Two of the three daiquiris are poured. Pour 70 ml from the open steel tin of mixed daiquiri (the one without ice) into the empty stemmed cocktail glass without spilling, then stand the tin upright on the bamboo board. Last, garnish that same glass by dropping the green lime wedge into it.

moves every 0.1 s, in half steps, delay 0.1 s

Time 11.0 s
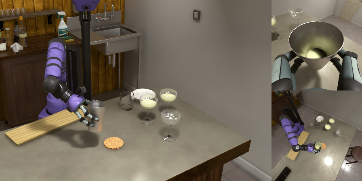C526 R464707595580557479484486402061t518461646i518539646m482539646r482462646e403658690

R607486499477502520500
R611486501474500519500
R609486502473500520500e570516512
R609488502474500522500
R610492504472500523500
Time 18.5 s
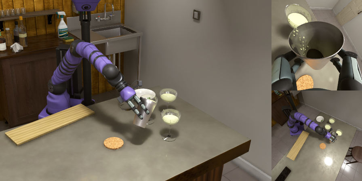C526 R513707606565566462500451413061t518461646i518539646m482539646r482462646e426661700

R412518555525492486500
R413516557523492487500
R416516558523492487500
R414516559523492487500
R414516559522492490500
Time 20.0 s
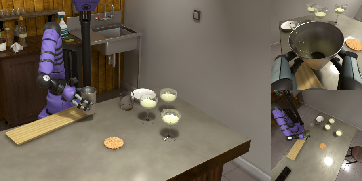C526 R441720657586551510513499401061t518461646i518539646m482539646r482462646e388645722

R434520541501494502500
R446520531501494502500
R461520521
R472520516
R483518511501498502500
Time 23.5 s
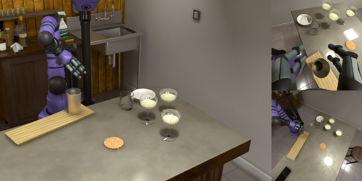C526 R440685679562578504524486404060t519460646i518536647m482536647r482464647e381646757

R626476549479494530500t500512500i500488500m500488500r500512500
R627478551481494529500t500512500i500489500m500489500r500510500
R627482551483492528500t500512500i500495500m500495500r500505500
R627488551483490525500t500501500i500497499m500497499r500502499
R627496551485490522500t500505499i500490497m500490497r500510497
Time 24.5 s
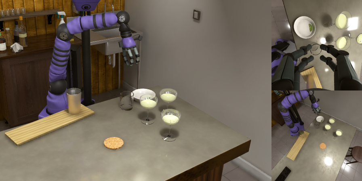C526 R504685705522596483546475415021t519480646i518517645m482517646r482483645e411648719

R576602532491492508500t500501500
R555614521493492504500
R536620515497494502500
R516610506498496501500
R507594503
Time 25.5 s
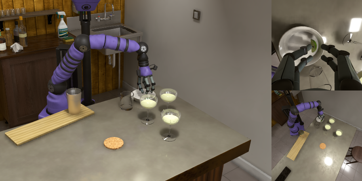C526 R524730713516596478555473421023t519480647i518519646m482520647r482480646e433659712

hold
hold
R494500506t500497500i500504500m500503500r500497500
R484500513501502502500t500493500i500508500m500507500r500493500
R476498518508506504500
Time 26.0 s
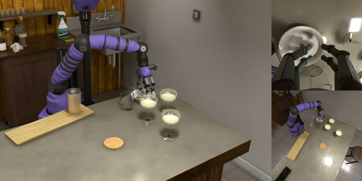C526 R523730714516596478555473421027t519478647i518521646m482521647r482479646e432658713

R473500520514508507500
R477504515518510512500
R482506512520512513500
R488512510520514513500
R490514507519512511500
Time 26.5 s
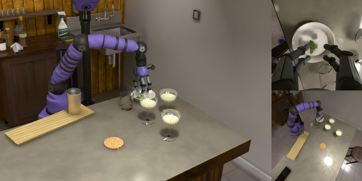C526 R517731718507599490550488414038t519473647i518527646m482527647r482474646e431659711

R493522504514508507500
R495530503508504504500
R497532502
R498530501
R500526500
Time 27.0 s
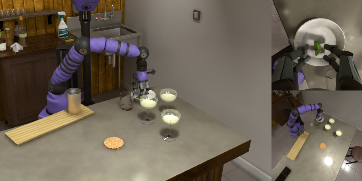C526 R515738720500600500544500410038t519473647i518527646m482527647r482474646e434662707

R500520500
R498512501r500499501
Rr500498501
hold
hold
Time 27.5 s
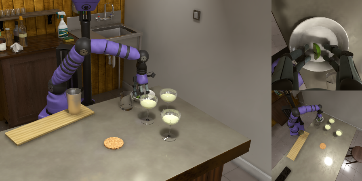C526 R515742719500600500544500410038t519473647i518527646m482527646r482475646e435662707

R500502500t500505500i500496500m500496500r500503500
R500500500r500504500
Rt500505500m500496500r500505500
Rt500503500i500496500m500496500
Ri500499500m500499500
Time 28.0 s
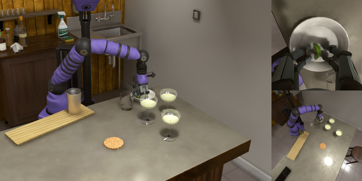C526 R515742719500600500544500410030t519478647i518524646m482524646r482478646e435662707

Rt500505498i500494498m500493498r500507498
Rt500507498i500492498m500492498r500509498
Rr500507498
Ri500495499m500495499r500504499
Rt500500502i500501502m500500502r500500502
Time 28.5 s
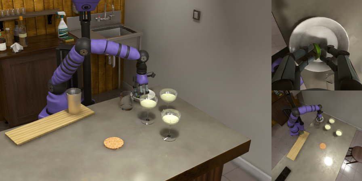C526 R515742719500600500544500410015t519485645i518516644m482515645r482487645e435662707

Rt500501502i500500502m500500502r500500502
Rt500502501i500499502m500499502r500501502
Rt500504501i500497501m500496501r500504501
Rt500505500i500496500m500495500r500505500
Rt500505500i500495500m500500499r500501500
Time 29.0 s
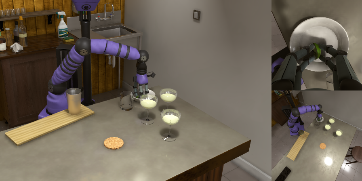C526 R515742719500600500544500410011t519487647i518514647m482514647r482488647e435662707

Rt500502499i500498499m500497499r500503499
R500496500t500505498i500493497m500491497r500508497
R500480500t500506497i500491496m500488496r500511496
R500458500t500505498i500493497m500491497r500509497
R499436498499502498500
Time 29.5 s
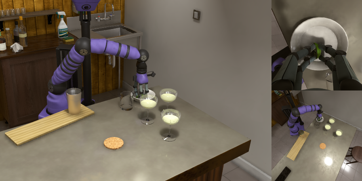C526 R515740719500600500544500410006t519490647i518512646m482512647r482489647e434662707

R501418494497506492500t500505498
R502408489493512483500i500493498r500509496
R504410481489516476500
R506424472490520473500m500491497
R509438466489522472500i500492497
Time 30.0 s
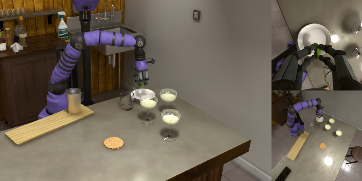C526 R516718717512599495536491407006t519490647i518512646m482513647r482490647e426655713

R511448459490522471500
R514454452493522471500m500491496
R516462444493524471500
R519466435495524470500
R522468428496524469500
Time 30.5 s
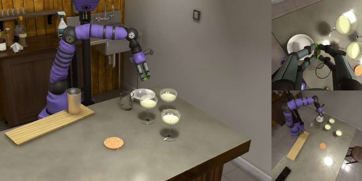C526 R520704704535592482511477403006t519490647i518512646m482512647r482490647e415650718

R526472419497524471500
R529476409499524472500
R532482403500524474500
R534488399501524476500
R533490397504522476500
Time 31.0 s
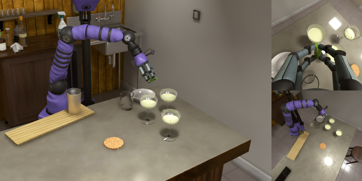C526 R528696680553579470482476405006t519490647i518512646m482512647r482490647e414650716

R534494399505520478500
R534498399505520482500e531528449
R534502399505520485500e537536447
R533506397505518485500
R534508399506518487500
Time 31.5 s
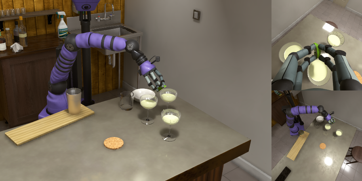C526 R539695649560570462458487410006t519490647i518512646m482512647r482490647e425660700

R535512400505518489500
R535520403505516489500
R530526411504514492500
R523532430502510496500
R519534452501504497500
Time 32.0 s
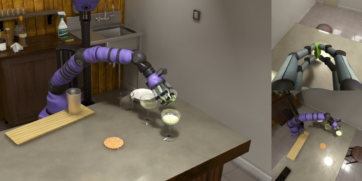C526 R548701623560567457444496417006t519490647i518512646m482512647r482490647e440677688

R509528473
R503522486
R501512497
hold
hold
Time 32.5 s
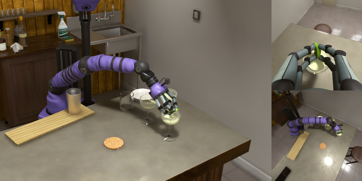C526 R550707617560567456444497417006t519490647i518512646m482512647r482490647e442681686

hold
Rt500503498i500495498m500495498r500506497
Rt500501500i500499500m500499500r500501500
Rt500499500i500501500m500501500r500499500
Rt500499500i500502500m500501500r500498500
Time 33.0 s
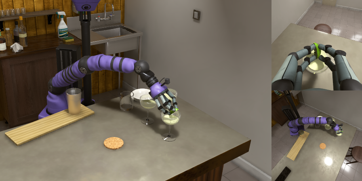C526 R550707617560567456444497417007t519489647i518512647m482513647r482489647e441680686

Rt500498500i500502500m500502500r500498500
Rt500497500i500503500m500503500r500497500
Rt500492500i500507500m500507500r500492500
Rt500492500i500507500r500492500
Ri500504500
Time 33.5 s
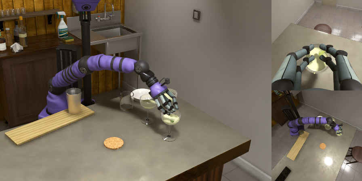C526 R550707617560567456444497417016t519485647i518517647m482517647r482485647e441680686

Ri500502500
hold
hold
R498496501
R495484503
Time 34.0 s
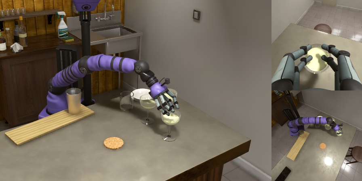C526 R550707617560567456444497417026t519479647i518521647m482521647r482479647e441680686

R487470509t500496500i500503500m500503500r500497500
R476458518t500491500i500509500m500509500r500491500
R463452527t500486500i500514500m500514500r500486500
R452452536t500484500i500517500m500517500r500483500
R447456540t500483499i500518499m500518499r500482499
